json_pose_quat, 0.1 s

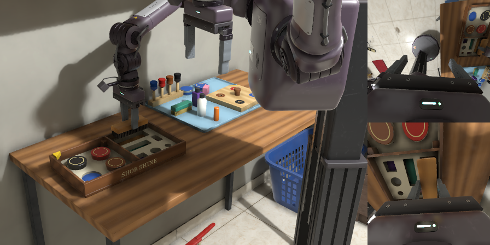R 472 -246 85, 0 0 -100, 63 -78 1, 41. L 271 131 418, 0 0 -100, 52 -85 0, 110. Base. Camera 366 1067 734, -5 -89 -44, -100 5 1
{"right": {"position": [0.472, -0.246, 0.085], "rotation": [0.003, 0.942, 0.335, 0.001], "gripper": 0.041}, "left": {"position": [0.271, 0.131, 0.418], "rotation": [0.001, 0.962, 0.272, -0.001], "gripper": 0.110}, "base": [0.000, 0.000, 0.000]}

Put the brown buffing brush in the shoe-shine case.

{"right": {"position": [0.472, -0.246, 0.081], "gripper": 0.031}, "left": {"position": [0.272, 0.131, 0.418]}}
